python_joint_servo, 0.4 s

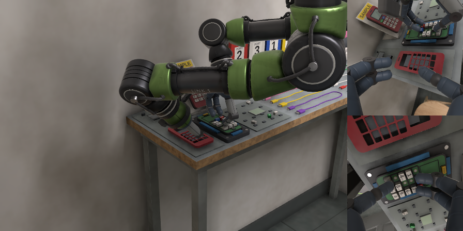R joints -40 14 69 27 -103 56, 399 89 32, 12 -3 -99, 96 -24 12, 33, tips 0 -26 132, 12 24 131, -12 24 131. L joints 33 -11 94 32 -110 -45, 397 222 83, 55 -66 -52, -80 -24 -54, 40, tips 0 29 130, 12 -28 131, -12 -28 131. Torso joints 774. Base. Camera -349 811 534, 72 -54 -42, -61 -79 -3
right.servo_j([-0.694, 0.251, 1.209, 0.469, -1.796, 0.970])
right.gripper.move(0.033)
right.move_thumb(0.000, -0.026, 0.132)
right.move_index(0.012, 0.024, 0.131)
right.move_middle(-0.012, 0.024, 0.131)
left.servo_j([0.580, -0.196, 1.643, 0.559, -1.925, -0.789])
left.gripper.move(0.040)
left.move_thumb(0.000, 0.029, 0.130)
left.move_index(0.012, -0.028, 0.131)
left.move_middle(-0.012, -0.028, 0.131)
torso.move(0.774)
base.move(0.000, 0.000, 0.000)

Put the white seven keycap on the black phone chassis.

right.servo_j([-0.581, 0.078, 1.446, 0.635, -1.630, 1.407])
right.gripper.move(0.008)
right.move_thumb(0.000, -0.014, 0.128)
right.move_index(0.012, 0.015, 0.130)
right.move_middle(-0.012, 0.015, 0.130)
left.servo_j([0.581, -0.197, 1.643, 0.558, -1.925, -0.791])
left.move_thumb(0.000, 0.030, 0.130)
